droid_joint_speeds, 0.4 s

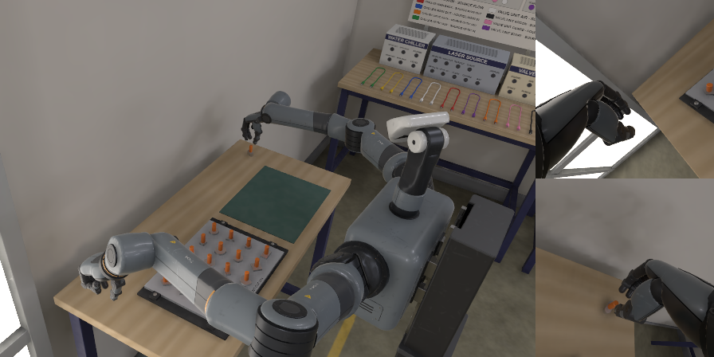R joints 71 56 -74 47 80 -46 22, 774 -457 74, -1 0 -100, 98 -19 -1, 23, tips 17 27 124, 25 67 124, 6 66 125, -13 40 66. L joints 50 119 -57 120 94 -41 26, 523 456 187, 0 1 -100, -100 0 0, 23, tips 17 -27 124, 25 -66 125, 6 -66 124, -13 -40 66. Torso joints 636. Base. Camera -109 901 1043, 41 -71 -58, -82 -56 10

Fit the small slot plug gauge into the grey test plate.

[0.00, -0.03, 0.00, -0.04, 0.01, 0.01, -0.02, 0.76, 0.000, 0.000, 0.000, 0.000, 0.000, 0.000, 0.000, 0.000, 0.000, 0.000, 0.000, 0.000, 0.00, -0.01, 0.00, -0.01, 0.00, 0.00, 0.00, 0.77, 0.000, 0.000, 0.000, 0.000, 0.000, 0.000, 0.000, 0.000, 0.000, 0.000, 0.000, 0.000, 0.000, 0.000, 0.000, 0.000]
